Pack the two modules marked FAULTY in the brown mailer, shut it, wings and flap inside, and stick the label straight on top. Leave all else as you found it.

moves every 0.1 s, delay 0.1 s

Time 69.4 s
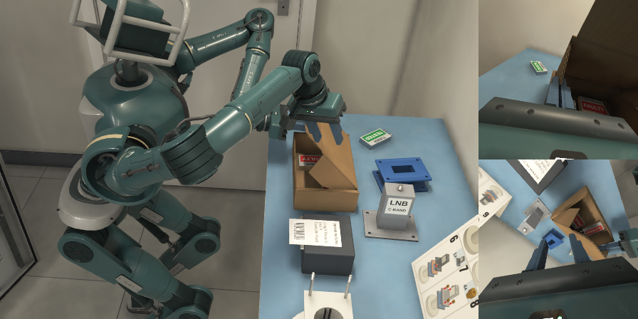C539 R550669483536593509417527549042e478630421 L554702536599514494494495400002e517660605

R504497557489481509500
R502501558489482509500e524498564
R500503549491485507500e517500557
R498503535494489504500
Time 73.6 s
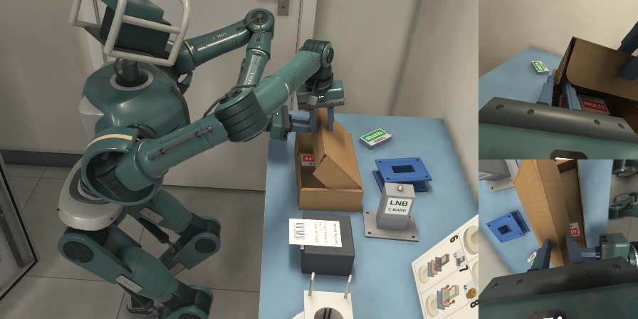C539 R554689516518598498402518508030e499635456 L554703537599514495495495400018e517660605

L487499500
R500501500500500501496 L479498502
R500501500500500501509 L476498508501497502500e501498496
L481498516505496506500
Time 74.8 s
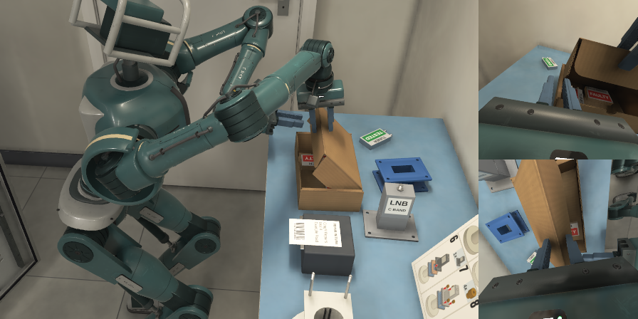C539 R554689516517598498402517508030e499635457 L545702542598521500500501400018e516659606

hold
L503500502504505504500
L506500504508510508500
L509499507512515513500
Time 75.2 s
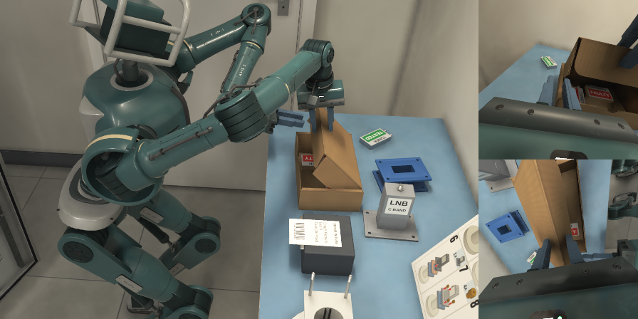C539 R554689516517598498402517508030e499635457 L546702543597525496495505400018e515657609

L511499508515520517500
L511498510517522518500e454481546
L510499509517522518500
L509498509517523519500
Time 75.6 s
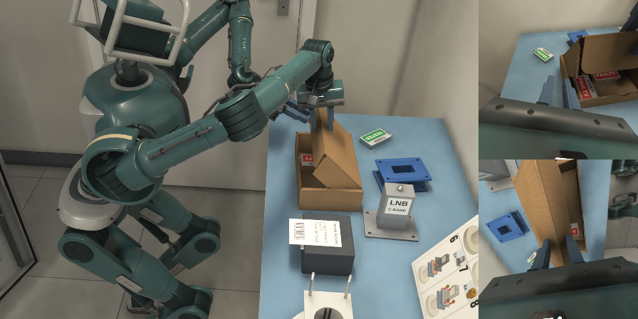C539 R554689516517598498402517508030e499635457 L550701547585549479464524410018e499650628

R500501500 L509498510517523519500
R499503500500500497500 L509497510516523518500
R496507500500500494500 L509497511516522517500e497491497
R494512500499501489500 L508497512517522517500e507499494
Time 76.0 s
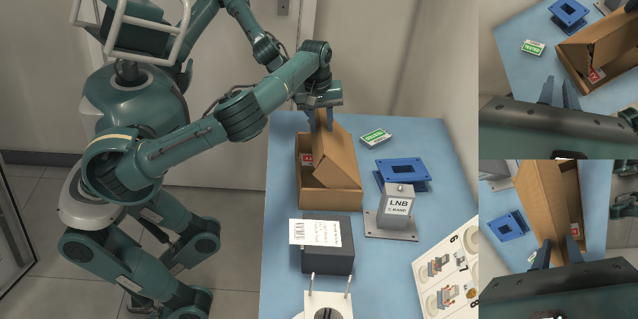C539 R553689516520598498402520508030e499635456 L555700552560575471430530435018e488644634

R492515500499501485500 L507498513518523518500
R491518500499500484500 L507497514518524518500
R491519500499500483500 L508495514517524518500
R493519500499500483500 L508495515517523518500
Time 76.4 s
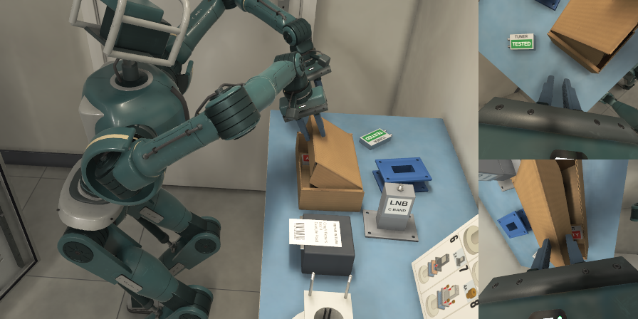C539 R549695516542591497409542507030e495631452 L559698558529593479407522470018e493643629

R494519500499500484500 L508495515517522517500
R495516499499500487500 L507495513514518514500
R496512499499500491500 L506496510511513510500
R498507500500500495500 L504497506506508505500
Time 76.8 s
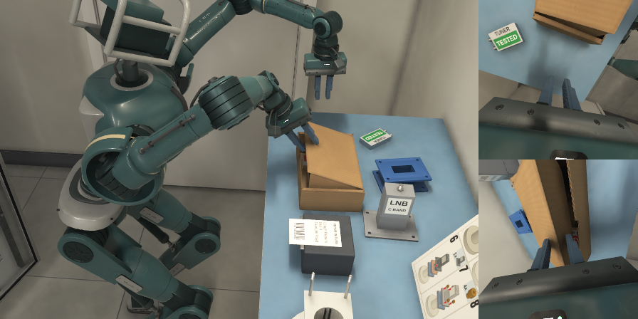C539 R547702516561579495421561506030e492626454 L562696564503600496400503501018e503642617

hold
hold
hold
R499500500500500505509
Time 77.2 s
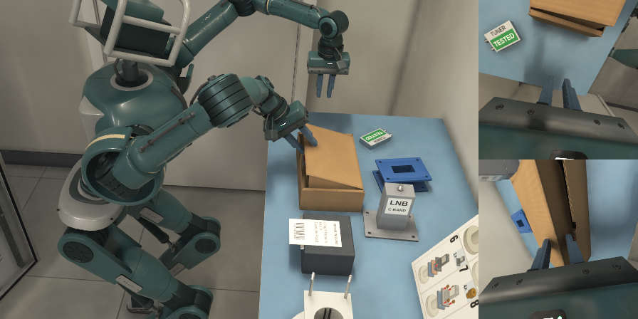C539 R547703516563577495423564506030e492626456 L563696565500600500400500506018e505642614

R498501500500500510500
R497501500501500516500
R497500501502500521500
R496501501502500523500
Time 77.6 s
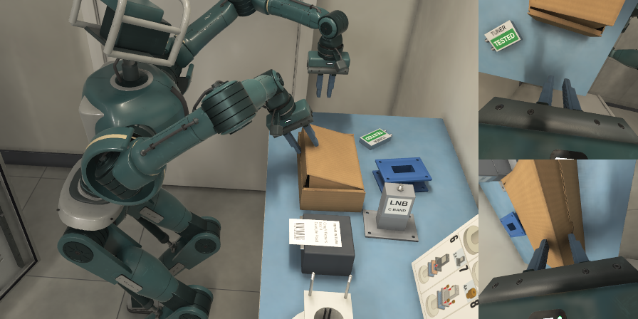C539 R545703516545589497411545507039e495630452 L563696565500600500400500506018e505642614

R496501501501500524500
R497502500501500525500
R498503501502499525500e514520507
R498506500502499523500
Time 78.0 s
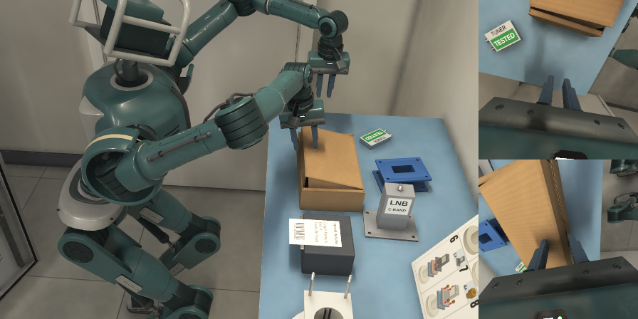C539 R544703516515599499401515508039e499636452 L563696565500600500400500506018e505642614

R498510500501500520500
R498513500500500515500
R499514500500500509500
R500512500500500504500
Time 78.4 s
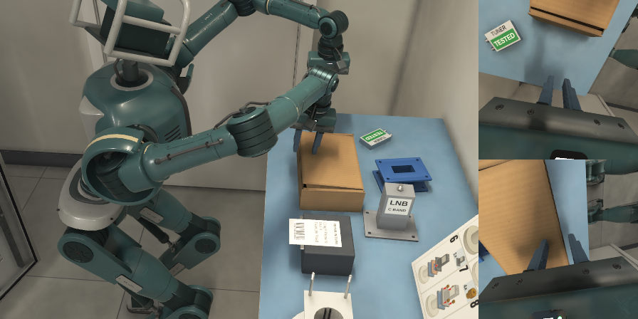C539 R544707516488599500401488508039e505645456 L563696565500600500400500506018e505642614

R500509500
hold
R500503500
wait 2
R499496498500500500494 L500501501500500500494
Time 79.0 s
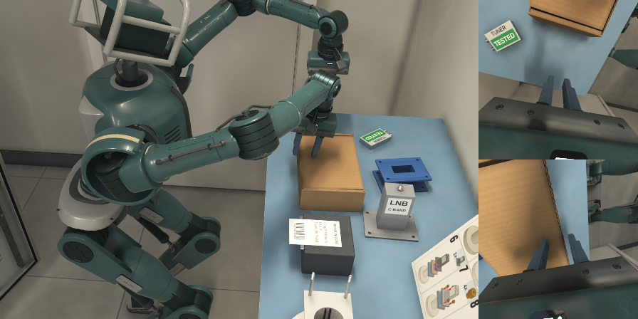C539 R543710516487599501401487508039e506647457 L563696565500600500400500506018e505642614

R498488494501500498500
R496482483502499493495 L500500500500500500494
R492481470503499488500 L500499499500500500496
R488487457504499483500
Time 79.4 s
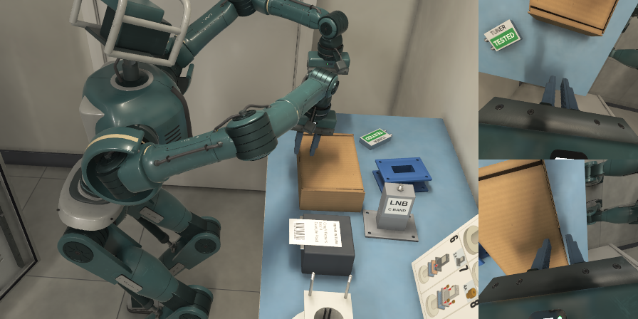C539 R543705513491600502401491507030e503644452 L563696565500600500400500506012e505642614

R485493449505498480500e461484432 L500500500500500500497
R484495445506498479500
R483495444506498478500
R483496445505498478500
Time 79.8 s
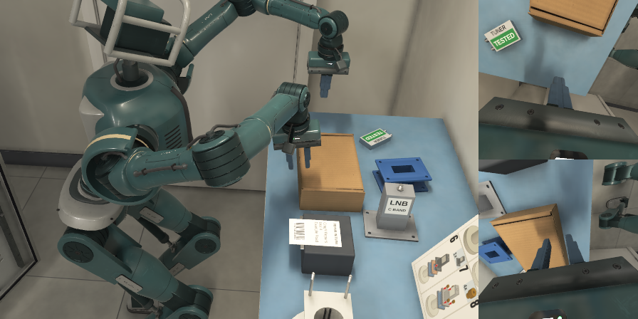C539 R536701492520597509402520505030e487638423 L563696565500600499400500506000e505642614

R483495446505498479500
R483495448505498480500
R484495449505499481500e430548455
R485498453504499482500
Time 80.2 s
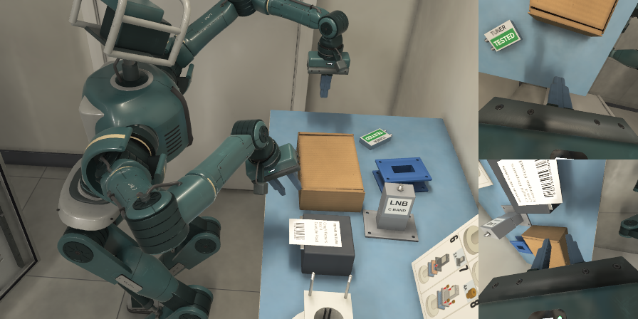C539 R528699469550585518414550505030e460650397 L563696565500600499400500506000e505642614

R486502459504499484500
R490508469503500489500 L500500500
R495511482501500494500
R498508492500500497500
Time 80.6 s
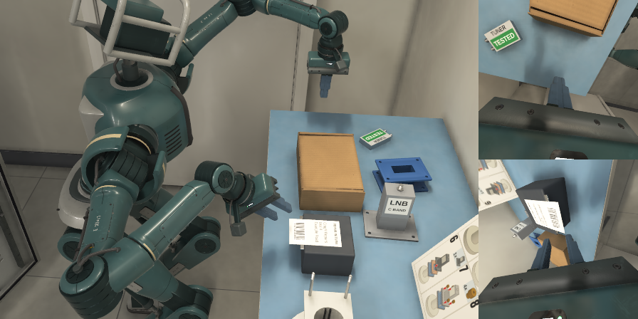C539 R522699452568569524428569508030e433676387 L563696565500600500400500506000e505641614

hold
hold
hold
R503507499
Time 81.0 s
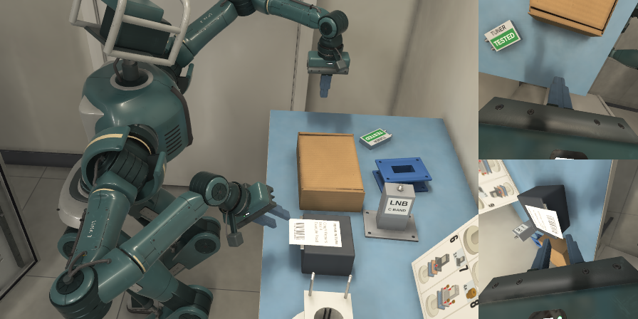C539 R522701450570567524430571507030e429680387 L563696565500600500400500506000e505641614

R507513497
R513515496
R518514497500499501500
R519507498
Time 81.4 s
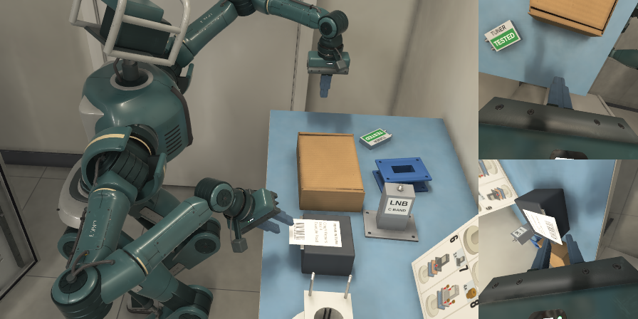C539 R525706449570567524430571507030e430679387 L563696565500600500400500506000e505641614

R517499498500500500500
R511493499
R506492499
hold
